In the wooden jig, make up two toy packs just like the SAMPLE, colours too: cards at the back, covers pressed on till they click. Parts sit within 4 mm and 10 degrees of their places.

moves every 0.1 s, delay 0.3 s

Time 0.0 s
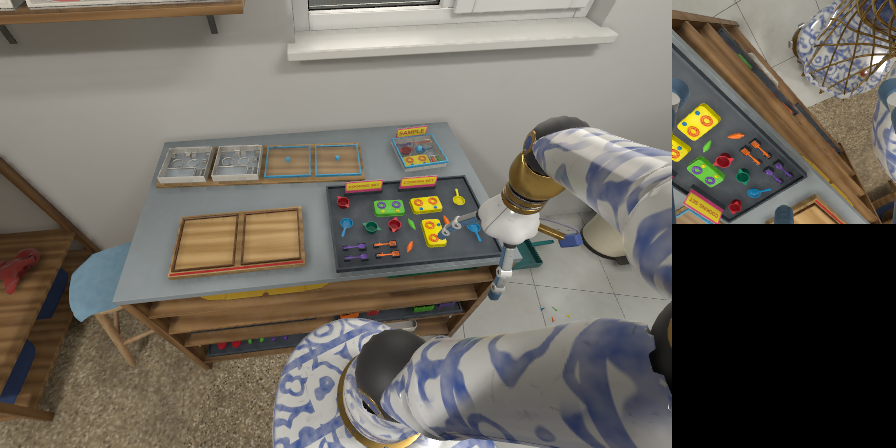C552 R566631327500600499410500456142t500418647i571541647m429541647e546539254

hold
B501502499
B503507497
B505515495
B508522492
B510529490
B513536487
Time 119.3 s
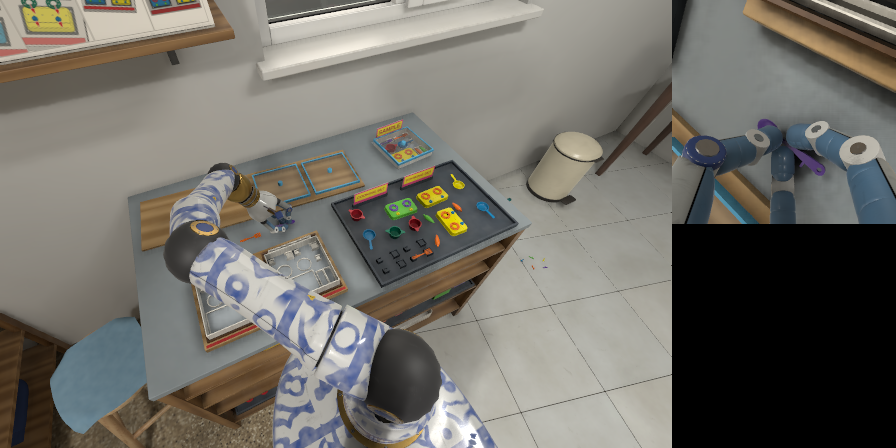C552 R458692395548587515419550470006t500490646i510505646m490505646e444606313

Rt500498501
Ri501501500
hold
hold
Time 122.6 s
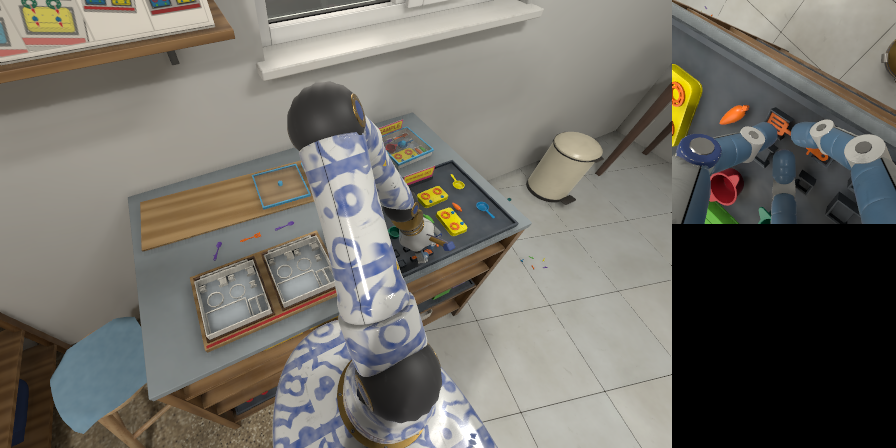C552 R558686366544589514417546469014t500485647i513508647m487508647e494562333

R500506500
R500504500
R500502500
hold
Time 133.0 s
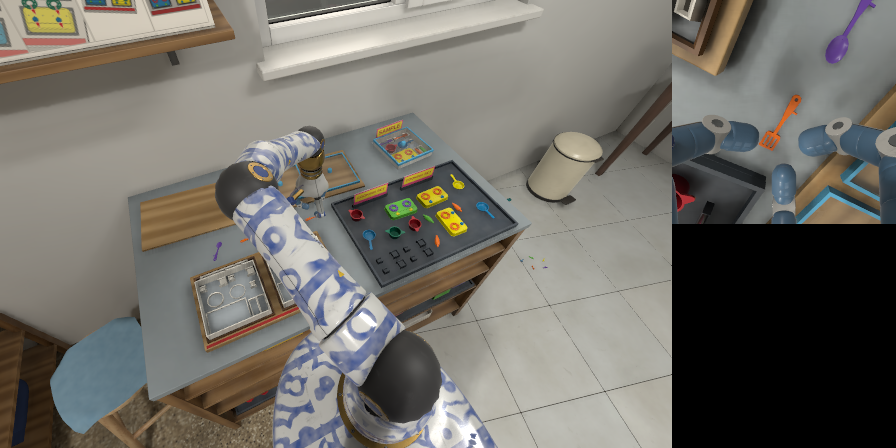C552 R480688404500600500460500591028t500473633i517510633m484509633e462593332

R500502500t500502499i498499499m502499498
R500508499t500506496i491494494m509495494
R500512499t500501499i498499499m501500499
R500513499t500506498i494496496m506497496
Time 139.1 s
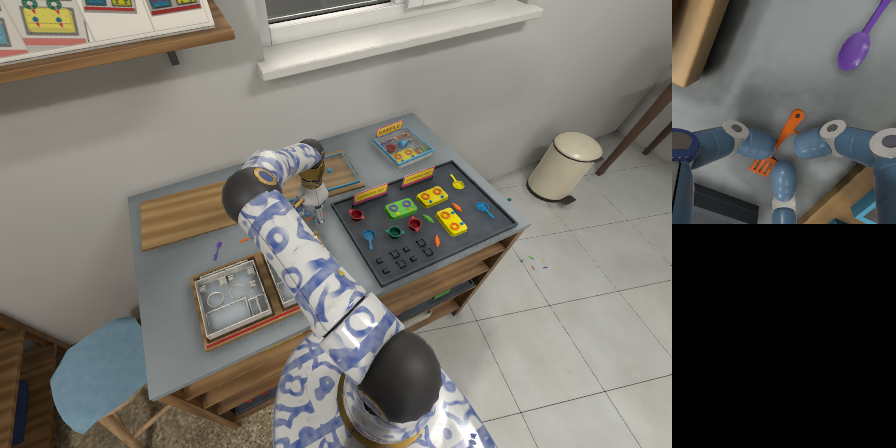C552 R480697405500600501459499591015t500485632i514508632m487507632e463598335

Rt500499502i502501503m498501503
R500500500t500499501i500500501m499500501
R500501500t500499502i502501502m498501502
Rm498501502
Rt500498502
Rt500498502
Rm497502502
Rt500498502
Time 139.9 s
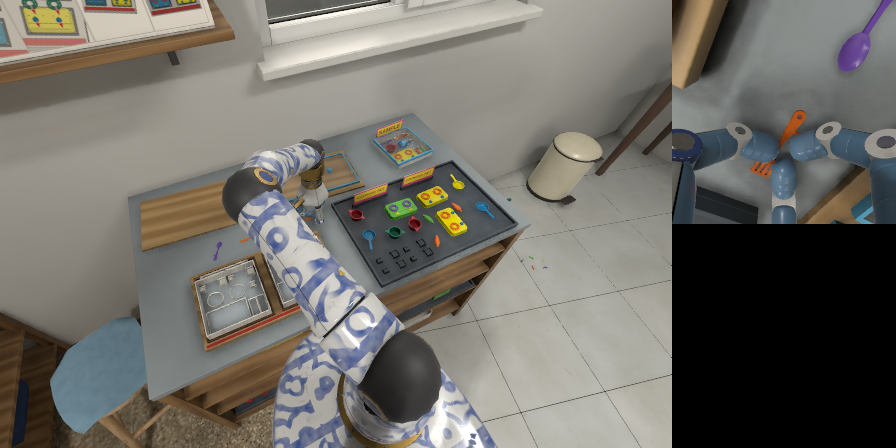C552 R480698405500600501459499591010t500487631i512507632m489506631e463598335

hold
Rt500497503
Rm497502503
Rt500501502i498499500m500500502
R500501500t500504501i496498500m503498501
Rm504498500
Rt500504500i496498500m504498500
Rt500504500i496498500m500500501
R500501499t500504500i496497500m499500500
Rt500502500m500499500
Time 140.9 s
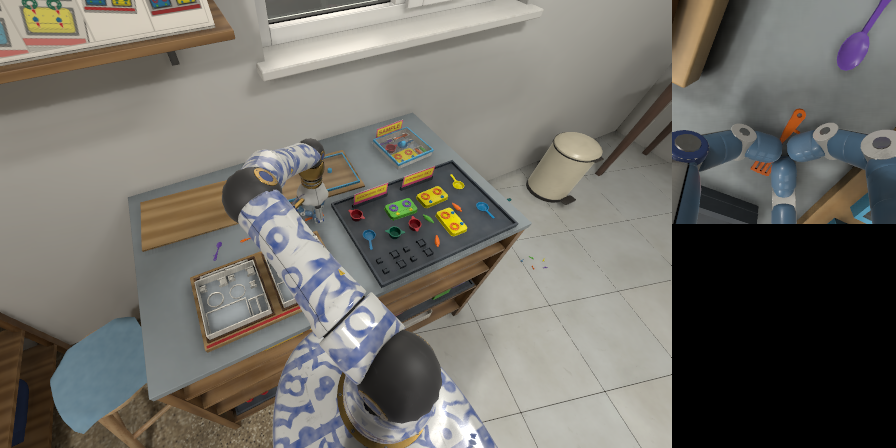C552 R480697405500600501459499591005t500490632i510506632m491505632e463598335

Rt500501499i497497497m504497498
R500501500t500503498i495496495m506496497
hold
hold
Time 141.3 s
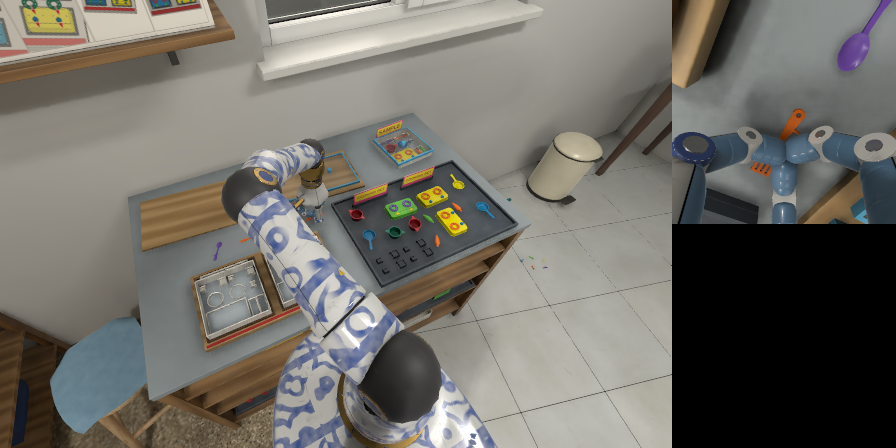C552 R480697405500600501459499591001t500494632i507505634m491505632e463598335

hold
R500498500t500502499i497497497m504498498
R500497500499501500500t500498500i501500499m500500499
R500497498t500494500i505502499m496502500
R501498496t500493501i506503500m495503501
Rm496502501
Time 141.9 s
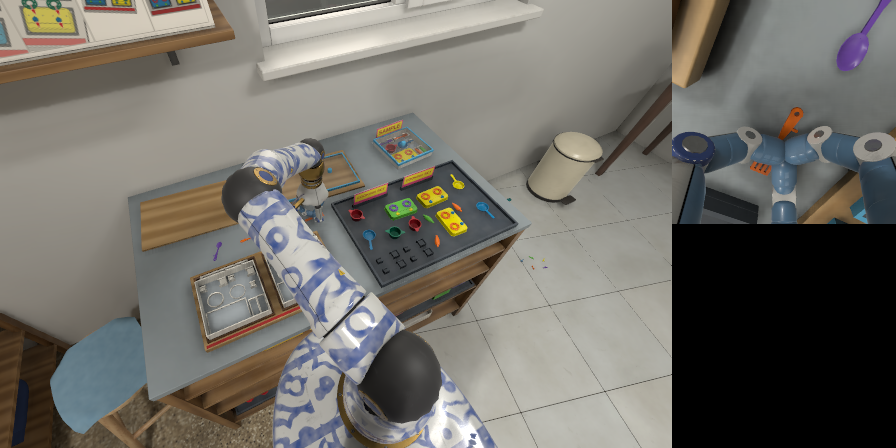C552 R480697405500600500459500591000t500493632i506504633m493505632e463598335

R500500499t500497500
R500502500
R500503500
hold
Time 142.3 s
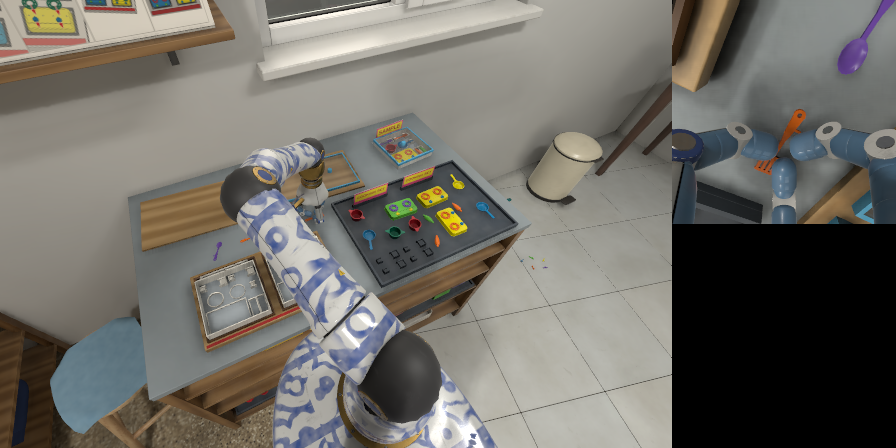C552 R480696404500600500459500591012t500486633i512507633m488507633e462597334

R500502500
hold
Rm499501500
hold
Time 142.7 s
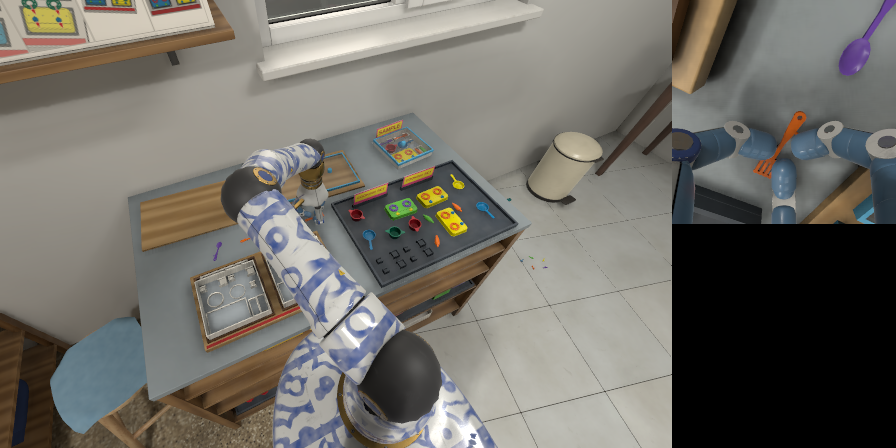C552 R480697404500600500459500591013t500485632i513507633m488507633e463597334

hold
hold
R500501500m498501501
hold
Rm498501502
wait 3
Rm498501503
hold
hold
R501499500500499500500t500494501i505503500m492505503
R501498500t500491500i508505500m487508502
R500498501t500492500m486508502
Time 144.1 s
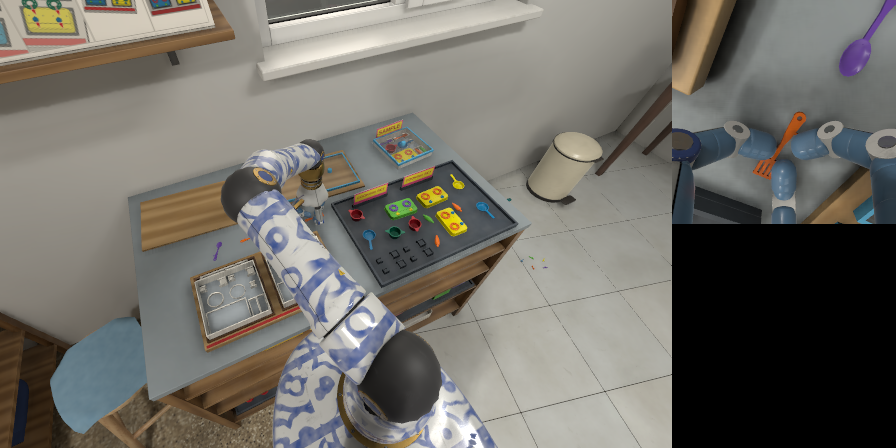C552 R480697404500600500459500591013t500485632i513507633m488507632e462598335

R499499501m490506501
R499500501i502501500m494503500
Rm497501499
R500502500m500500499
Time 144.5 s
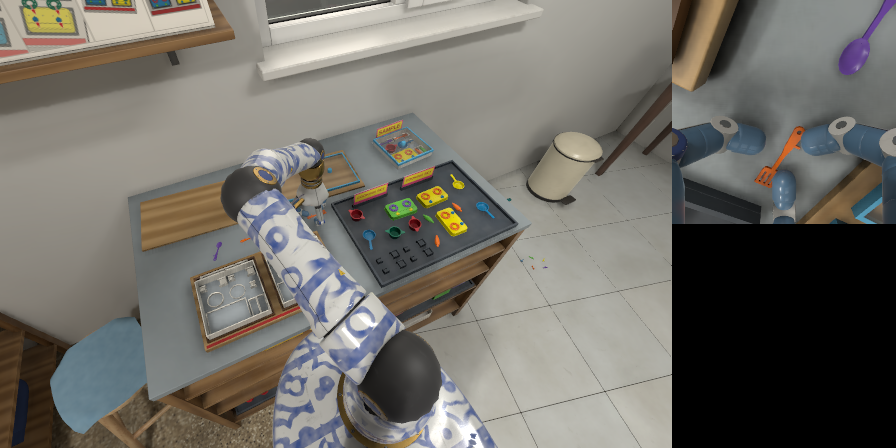C552 R480697404500600500459500591033t500476633i520512633m476514634e463597334

R500502500m502499500
R500503500m504498500
R500503500m504498500
Rm503498501
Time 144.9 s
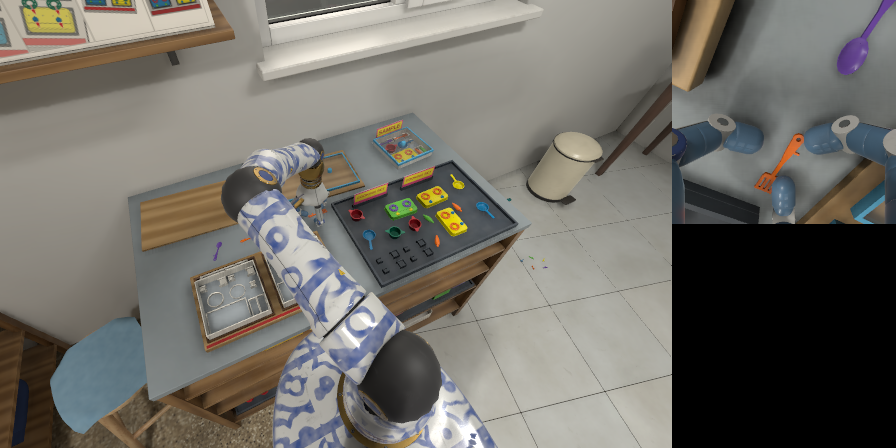C552 R479697405500600500459500591037t500476633i521512633m473515633e463597335

Rm502499502
Rm501500502
hold
hold
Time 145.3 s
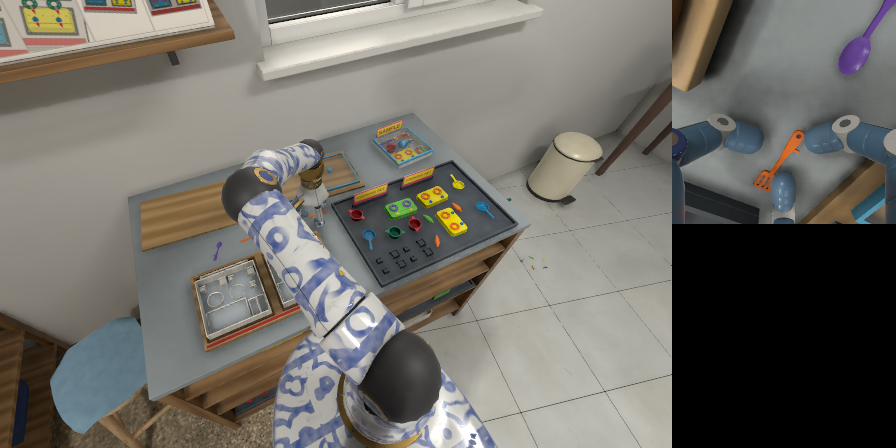C552 R480697405500600500459500591033t500476633i521512633m479512631e463598335

hold
Rm500501503
hold
Rm499501503
hold
R499501500i499499499m499502503
Rm498502503
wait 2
R500499499m498503502
R500497499
R500495500i500500501
R500493500m500500499
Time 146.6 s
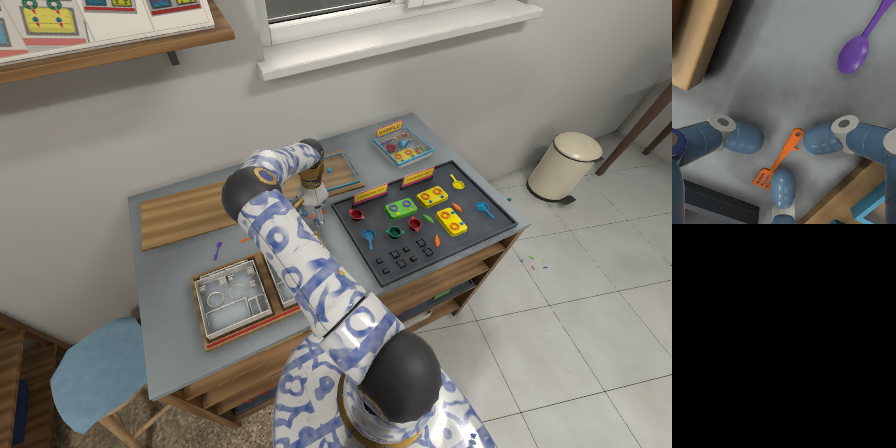C552 R480697405500600500459500591031t500476633i521512632m480511633e463598335

R500495500m501499498
hold
Rm500499499
hold
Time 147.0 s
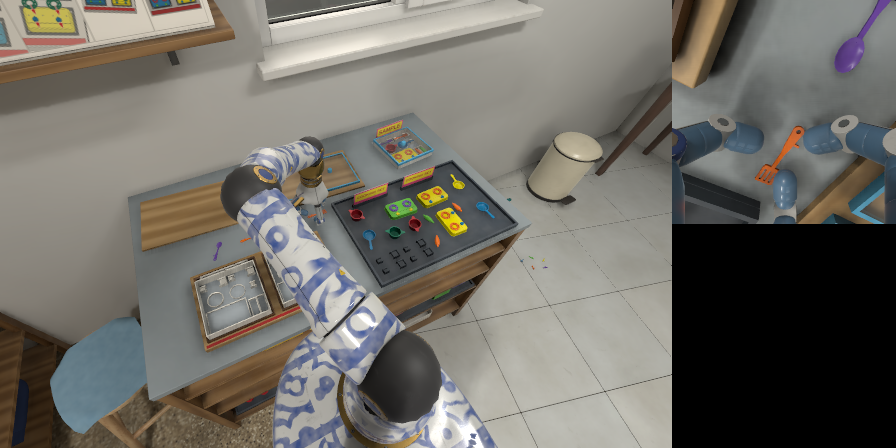C552 R479695405500600500459500591033t500476633i521512633m478514634e463596334

R501500501
R504501507
R507502512
R505504509
R502504503
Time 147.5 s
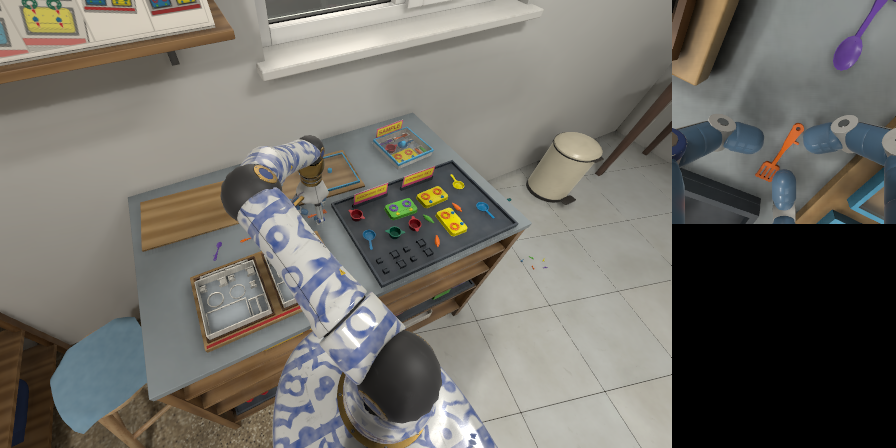C552 R480695405500600500459500591032t500476633i521512633m479512632e463596334

R500503500
R500503500
R500503500
R500502500
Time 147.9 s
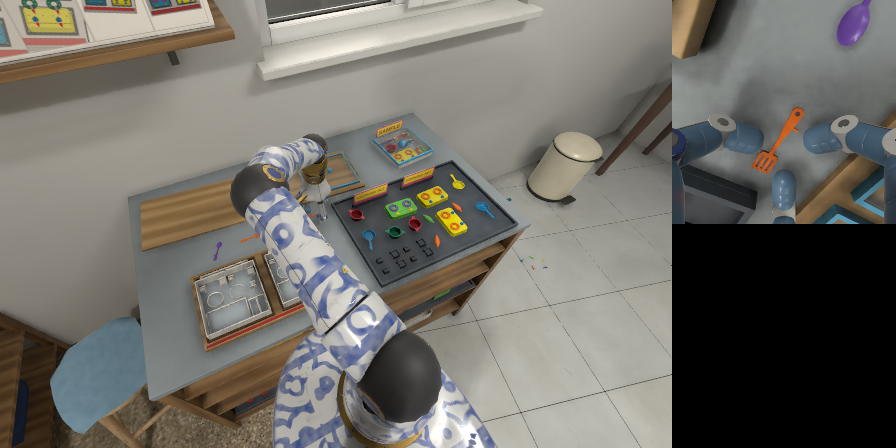C552 R482696408500600500459500591032t500476633i521512633m479512632e465598337

R500501500
hold
hold
hold
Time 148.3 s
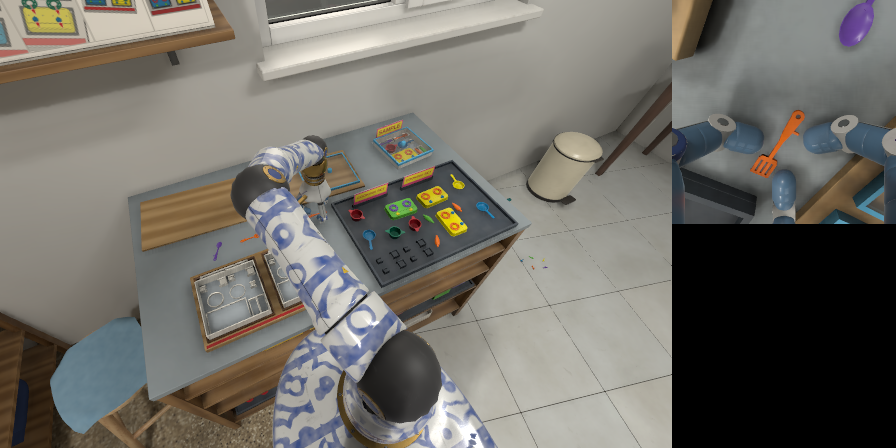C552 R481698408500600500459500591032t500476633i521512633m479512632e465599337

R500501500
hold
R500501500
Ri501501500
hold
hold
R500501500
Rm500500501
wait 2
Rt500505500i496498500m504498500
hold
R500502500500500501500i496497500m504498500
R500501500t500503500i496497500m504498500
Ri496498500
